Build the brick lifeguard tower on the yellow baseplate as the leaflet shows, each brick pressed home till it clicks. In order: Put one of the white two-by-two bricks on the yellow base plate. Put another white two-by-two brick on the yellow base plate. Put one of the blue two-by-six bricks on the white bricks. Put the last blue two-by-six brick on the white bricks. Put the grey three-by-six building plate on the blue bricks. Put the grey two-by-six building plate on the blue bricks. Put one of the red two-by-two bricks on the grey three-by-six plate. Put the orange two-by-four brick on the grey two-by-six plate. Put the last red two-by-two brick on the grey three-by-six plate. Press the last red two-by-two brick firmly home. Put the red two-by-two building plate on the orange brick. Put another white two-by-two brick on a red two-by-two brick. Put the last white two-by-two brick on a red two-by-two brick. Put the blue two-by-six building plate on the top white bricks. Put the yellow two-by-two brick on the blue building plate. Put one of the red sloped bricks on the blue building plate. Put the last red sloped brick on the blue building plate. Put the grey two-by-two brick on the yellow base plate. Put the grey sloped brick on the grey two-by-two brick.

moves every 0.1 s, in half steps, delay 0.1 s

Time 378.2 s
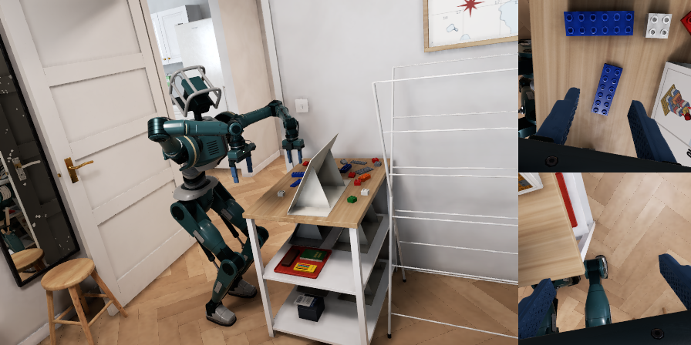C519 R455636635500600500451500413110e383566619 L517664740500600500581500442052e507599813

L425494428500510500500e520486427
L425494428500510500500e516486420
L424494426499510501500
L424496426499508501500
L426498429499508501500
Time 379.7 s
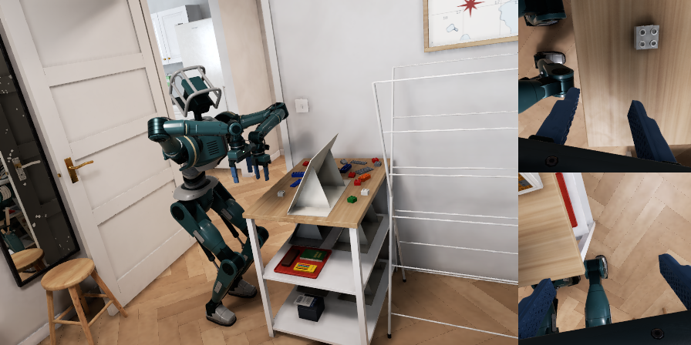C519 R455636635500600500451500413110e383566619 L473664698499600500571500429052e509595763

B500496500
B500493501
B499490501
B499488501
B499485502
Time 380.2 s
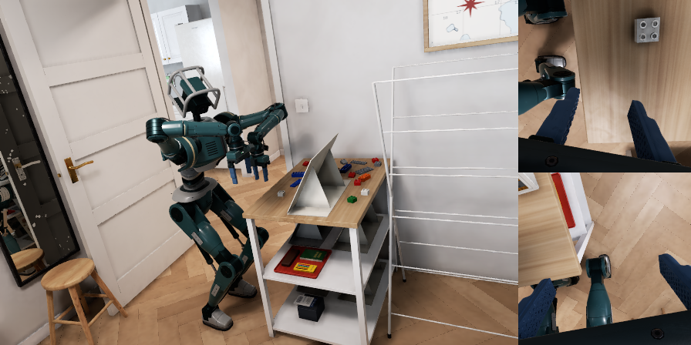C519 R454636632500600500451500413110e382566617 L471664695499600500571500429052e507595761

B500482502
B500480502
B499478502
B498476503
B499473503
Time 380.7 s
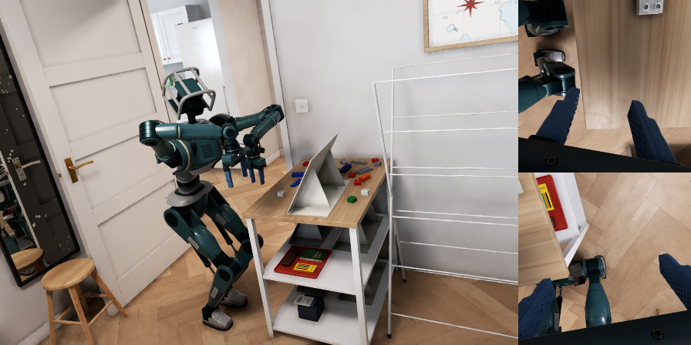C519 R449636623500600500452500412110e378566608 L466664687499600500571500430052e502595753

B499471503
B499470504
B499468504
B499466504
B498465504
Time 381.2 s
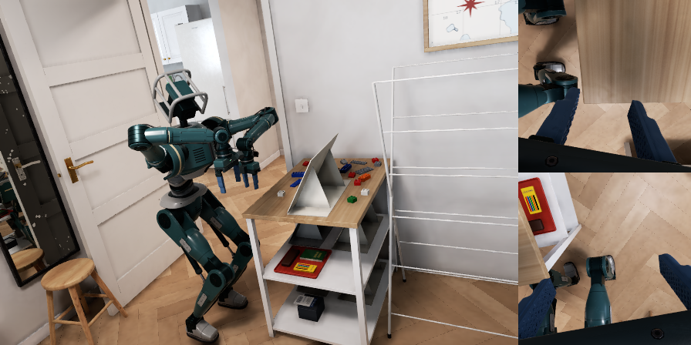C519 R442636610500600500453500412110e371566594 L458664673499600500572500431052e494595741

B498464504
B498463504
B499462504
B499461504
B498461504
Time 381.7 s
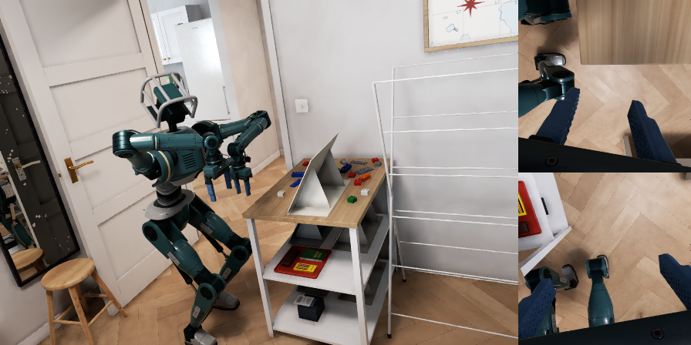C519 R434636593500600500454500411110e363566577 L449664657499600500573500432052e483595725

B498460505
B498460505
B499461504
B499461504
B499462504
